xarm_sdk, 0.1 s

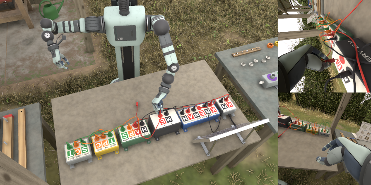R 349 -368 255, 6 52 -85, 99 -11 0, 14, tips 13 21 104, 13 58 105, 5 36 62, -9 33 56. L 653 185 159, 65 22 -73, -42 90 -10, 2, tips 11 -29 104, 13 -49 106, 5 -38 52, -8 -37 47. Base. Camera 1283 39 1238, -58 3 -81, 5 100 0
right.set_servo_cartesian([348.7, -367.7, 254.8, 180.0, -31.8, 83.9])
right.set_gripper_position(149)
right.move_thumb(12.7, 20.5, 104.2)
right.move_index(12.6, 58.4, 105.0)
right.move_middle(5.4, 36.2, 62.4)
right.move_ring(-8.7, 33.4, 55.5)
left.set_servo_cartesian([652.5, 185.0, 158.7, -172.0, 42.2, -149.8])
left.set_gripper_position(16)
left.move_thumb(11.3, -29.3, 104.3)
left.move_index(13.1, -49.0, 105.9)
left.move_middle(5.5, -38.0, 52.3)
left.move_ring(-8.4, -36.5, 46.9)
base.move(0.0, 0.0, 0.0)

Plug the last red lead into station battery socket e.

right.set_servo_cartesian([348.5, -367.6, 254.9, 180.0, -31.8, 83.9])
right.set_gripper_position(153)
right.move_thumb(12.8, 19.8, 104.5)
right.move_index(13.1, 58.4, 105.0)
right.move_middle(5.3, 36.1, 62.5)
right.move_ring(-8.7, 33.9, 55.2)
left.set_servo_cartesian([647.0, 189.4, 153.2, -170.8, 42.8, -148.9])
left.set_gripper_position(5)
left.move_thumb(13.2, -41.7, 100.2)
left.move_index(15.1, -35.7, 100.9)
left.move_middle(5.4, -38.0, 53.2)
left.move_ring(-8.4, -36.6, 46.8)
